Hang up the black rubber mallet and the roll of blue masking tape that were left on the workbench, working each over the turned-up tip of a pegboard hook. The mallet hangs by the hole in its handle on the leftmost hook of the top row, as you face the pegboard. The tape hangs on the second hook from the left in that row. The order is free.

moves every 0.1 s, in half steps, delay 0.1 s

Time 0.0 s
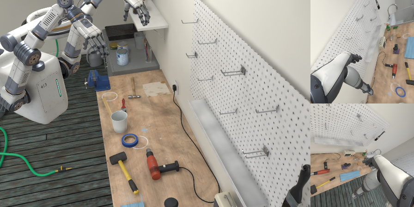C537 R434654545500600499586500449096t515488623i521606624m504606625r487607622l472604602e368649531 L470653619500600500415500552096t515512623i521394624m504394625r487393622l472396602e408645607

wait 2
L501502497501498502500
L503506497501496504500
L506512494502494506500
L510516491502492506500
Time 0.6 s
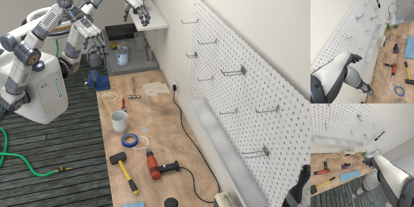C537 R434654545500600499586500449096t515488623i521606624m504606625r487607622l472604602e368649531 L471654619498600500413498550096t515512623i521394624m504394625r487393622l472396602e409645607

L512520490502490508500
L513524488504488511500
L515528487504484513500
L518534484506482513500
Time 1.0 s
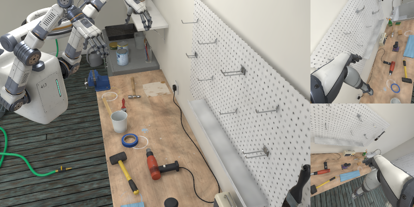C537 R434654545500600499586500449096t515488623i521606624m504606625r487607622l472604602e368649531 L473659617490600502410491543096t515512623i521394624m504394625r487393622l472396602e411647603

L518538484507480515500
L518542484507478515500
L520548483509478516500
L520554483509476516500
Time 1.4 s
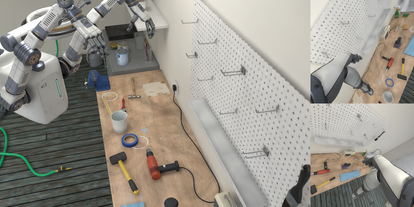C537 R434654545500600499586500449096t515488623i521606624m504606625r487607622l472604602e368649531 L477668613479598504406479527096t515512623i521394624m504394625r487393622l472396602e416650597

L519558486509474516500e530536457
L517564486512474517500
L515568489514474517500
L513572494514474517500
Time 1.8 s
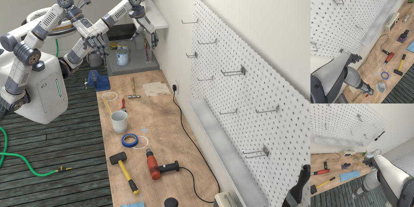C537 R434654545500600499586500449096t515488623i521606624m504606625r487607622l472604602e368649531 L480681610465593507407465507096t515512623i521394624m504394625r487393622l472396602e422657588

L510576497514472517500e530554463
L506578500516472516500e532562463
L504582501517472515500e528564464
L501584504519472515500e525568465
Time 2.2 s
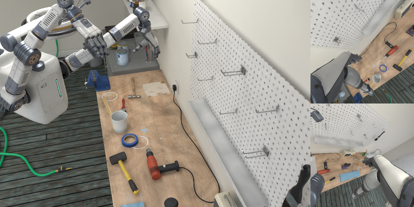C537 R434654545500600499586500449096t515488623i521606624m504606625r487607622l472604602e368649531 L481697610452587508413454483096t515512623i521394624m504394625r487393622l472396602e428669580

L495582506519474513500e521572468
L492582509521474512500e518578469
L488582510524474511500e514582470
L485584513526474509500e508586472
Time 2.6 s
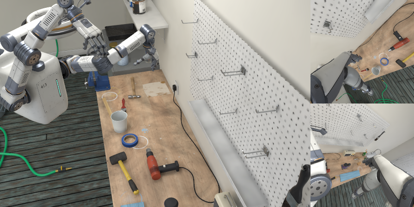C537 R434654545500600499586500449096t515488623i521606624m504606625r487607622l472604602e368649531 L480715612442581510424450458096t515512623i521394624m504394625r487393622l472396602e433685573

L481582514526474509500e504590480
Re500500500 L500500500500500500500e500500500
hold
hold
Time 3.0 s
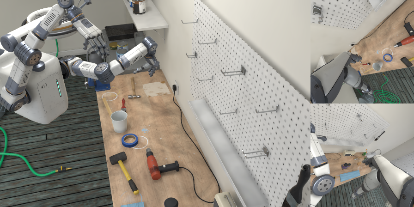C537 R435654545499600499586500449096t515488623i521606624m504606625r487607622l472604602e368649531 L479722613439578512429452448096t515512623i521394624m504394625r487393622l472396602e435697569

hold
hold
R499500498
R477502488
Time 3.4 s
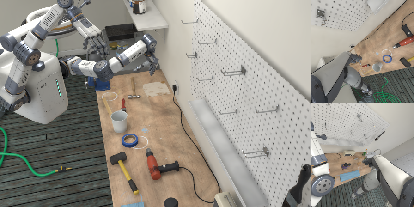C537 R434654545499600500586500449096t515488623i521606624m504606625r487607622l472604602e368648530 L479722613439578512429452449096t515512623i521394624m504394625r487393622l472396602e434694570

R455504477
R439506465
R435508460
R435508460
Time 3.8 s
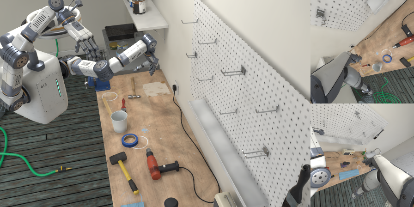C537 R424655539500600499586500449096t515488623i521606624m504606625r487607622l472604602e360646519 L478722613439578512429452449096t515512623i521394624m504394625r487393622l472396602e434694570

R436508464
R434508464
R434508462
R434508462
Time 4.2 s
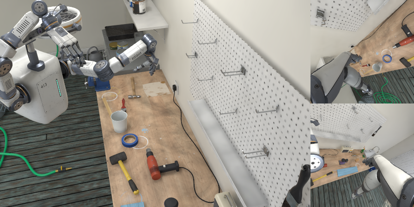C537 R410656530500600499586500448096t515488623i521606624m504606625r487607622l472604602e348646506 L478722613439578512429452449096t515512623i521394624m504394625r487393622l472396602e434694570

R435510462
R446508467
R456506474
R477502486
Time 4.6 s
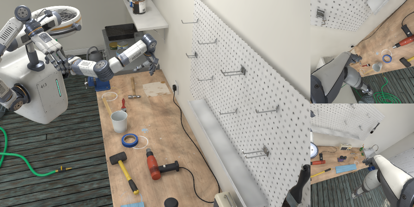C537 R397658522500600499586500448096t515488623i521606624m504606625r487607622l472604602e338649496 L478722613439578512429452449096t515512623i521394624m504394625r487393622l472396602e434694570

R492500496
R501500502
hold
hold
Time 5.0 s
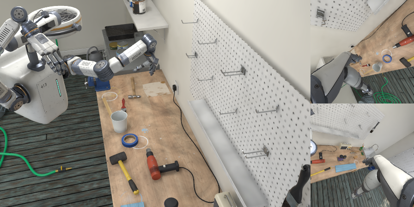C537 R395658522500600499586500449096t515488623i521606624m504606625r487607622l472604602e336650494 L478722613439578512429452449096t515512623i521394624m504394625r487393622l472396602e434694570

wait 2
L501504502
L502508506502496499500
L503514510504494499500
L504518511506492498500
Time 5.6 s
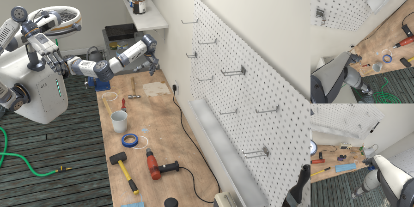C537 R395658522500600499586500448096t515488623i521606624m504606625r487607622l472604602e336650494 L479723613439578511429452448096t515512623i521394624m504394625r487393622l472396602e435695570

L503524516507490496500e509532503
L504530520511486494500
L505534523513484494500
L505536528513484494500e508544506
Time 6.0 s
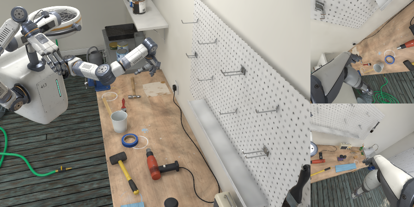C537 R395658521500600499586500448096t515488623i521606624m504606625r487607622l472604602e336650494 L479728616440579511433457440096t515512623i521394624m504394625r487393622l472396602e436701570

L504540532515484493500e507552508
L505542534518484492500e506560511
L504544539520482490500e502564512
L503546541521482487500e498566513
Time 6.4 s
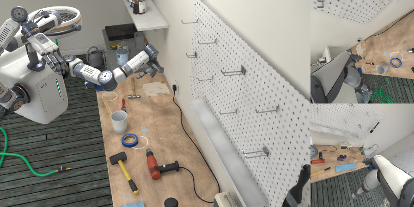C537 R395658522500600499586500448096t515488623i521606624m504606625r487607622l472604602e336650494 L480737623443581513439468428096t515512623i521394624m504394625r487393622l472396602e437711572

L501544544525484486500e495572516
L502542546527486485500e491572519
L500542548528488483500e487578525
L500538548529490480500e482578529
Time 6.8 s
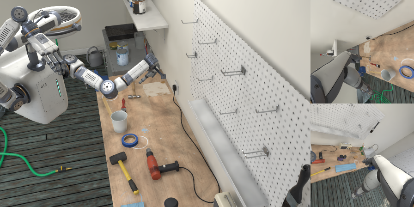C537 R395658522500600499586500448096t515488623i521606624m504606625r487607622l472604602e336650494 L481747633449583521446488416096t515512623i521394624m504394625r487393622l472396602e436727576

L502536546529492480500e477578533
L503534541529496480500e472576536
L502534539529500478500e465576541
L503532535529504478500e458574545
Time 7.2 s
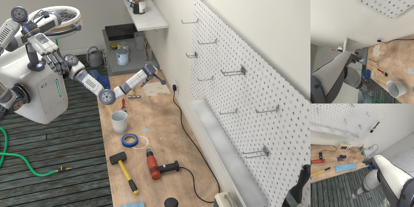C537 R395658522500600499586500448096t515488623i521606624m504606625r487607622l472604602e336650494 L482755644459583537452515414096t515512623i521394624m504394625r487393622l472396602e431744583

L505530528529510478500e452570549
L505532522527514479500e447566552
L505534515523516480500e443560553
L504538507519520481500e440554557
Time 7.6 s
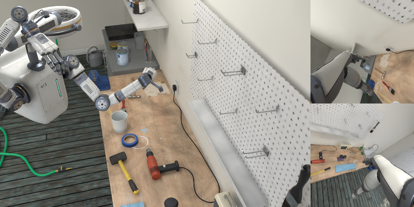C537 R395658522500600499586500448096t515488623i521606624m504606625r487607622l472604602e336650494 L483762651476579557451541423096t515512623i521394624m504394625r487393622l472396602e421759593

L503542501517524482500e435546558
L501546496515528483500e431540562
L498550488510530484500e431532562
L495556483506530486500e431524562
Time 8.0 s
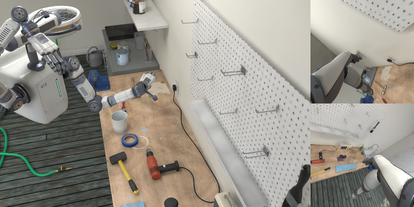C537 R395658522500600499586500448096t515488623i521606624m504606625r487607622l472604602e336650494 L485770652497572570446558439096t515512623i521394624m504394625r487393622l472396602e407769606

L490560480502530487500e431516562
L485564478496532489500e431508562
L478566476491532490500e433502559
L471568474487530493500e436496556
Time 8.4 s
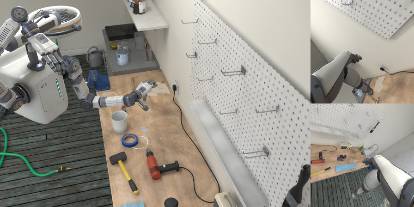C537 R395658521500600499586500449096t515488623i521606624m504606625r487607622l472604602e336650494 L483783648521569569440565454096t515512623i521394624m504394625r487393622l472396602e392773619

L464570472484528497500e440490555
L457570471483526499500e443486552
L452566473480524502500e448482548
L445566473478520505500e451478545
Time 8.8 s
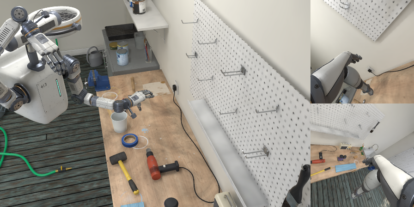C537 R395658522500600499586500448096t515488623i521606624m504606625r487607622l472604602e336650494 L477798641537575555433563460096t515512623i521394624m504394625r487393622l472396602e378771631

L444562476479518507500e456476541
L443556480480514509500e461476537
L441550481480512509500e465476534
L445542484482510508500e469476529
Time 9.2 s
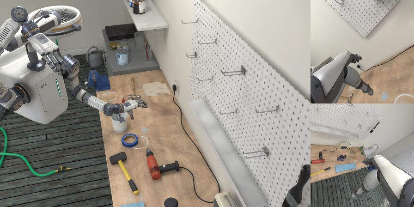C537 R395658522500600499586500448096t515488623i521606624m504606625r487607622l472604602e336650494 L464812635540584537425553461096t515512623i521394624m504394625r487393622l472396602e368766640

L448538487482508510500e474478525
L453532490484506509500e479480521
L459526490488504508500e485484517
L467520494490502507500e487486512
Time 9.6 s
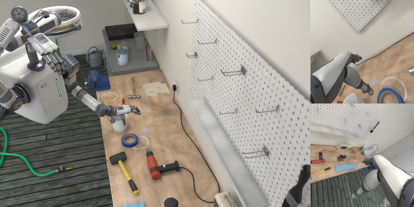C537 R395658522500600499586500448096t515488623i521606624m504606625r487607622l472604602e336650494 L453820631537590523420543459096t515512623i521394624m504394625r487393622l472396602e362761645

L475514495493502504500e490490509
L484510497495502504500
hold
L498500501
